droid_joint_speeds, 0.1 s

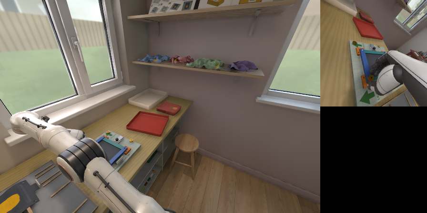R joints -19 52 45 -81 137 76, 706 99 866, -1 -1 -100, -37 -93 1, 27, tips 21 42 176, 34 91 178, 9 91 178, -14 57 94, -30 56 84. Torso joints 359. Base. Camera 9 96 1452, 64 -59 -49, -68 -73 0

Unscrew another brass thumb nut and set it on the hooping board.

[0.00, 0.00, 0.00, 0.00, 0.00, 0.00, 0.83, 0.005, 0.017, -0.010, -0.004, 0.012, -0.004, 0.000, 0.015, -0.009, 0.000, 0.000, -0.011, 0.000, 0.000, 0.000, 0.000, 0.000, 0.000, 0.00]
